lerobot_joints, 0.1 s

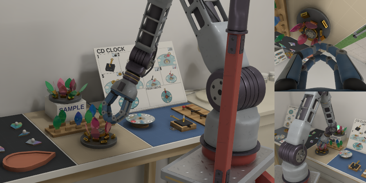R joints 17 33 125 59 39 99, 721 -4 925, 15 51 -84, -96 -13 -25, 0, tips 18 -6 146, 18 6 146, -18 5 145, -18 -5 146. Torso joints 459. Base. Camera -247 1167 1516, 56 -77 -30, -80 -60 4
{"j1.pos": 17.5, "j2.pos": 33.3, "j3.pos": 124.7, "j4.pos": 58.8, "j5.pos": 38.8, "j6.pos": 98.9, "grip.pos": 0, "thumb_x.pos": 18.4, "thumb_y.pos": -5.7, "thumb_z.pos": 145.5, "index_x.pos": 18.4, "index_y.pos": 5.8, "index_z.pos": 145.7, "middle_x.pos": -18.4, "middle_y.pos": 5.5, "middle_z.pos": 145.2, "ring_x.pos": -18.4, "ring_y.pos": -4.7, "ring_z.pos": 145.5, "t1.pos": 458.7, "forward.pos": 0.0, "left.pos": 0.0, "turn_left.pos": 0.0}

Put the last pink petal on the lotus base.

{"j1.pos": 17.6, "j2.pos": 34.2, "j3.pos": 124.7, "j4.pos": 59.9, "j5.pos": 38.9, "j6.pos": 98.8, "grip.pos": 0, "thumb_x.pos": 18.4, "thumb_y.pos": 9.5, "thumb_z.pos": 137.4, "index_x.pos": 18.4, "index_y.pos": -16.6, "index_z.pos": 133.5, "middle_x.pos": -18.4, "middle_y.pos": -15.8, "middle_z.pos": 132.9, "ring_x.pos": -18.4, "ring_y.pos": 17.4, "ring_z.pos": 133.1, "t1.pos": 458.7, "forward.pos": 0.0, "left.pos": 0.0, "turn_left.pos": 0.0}
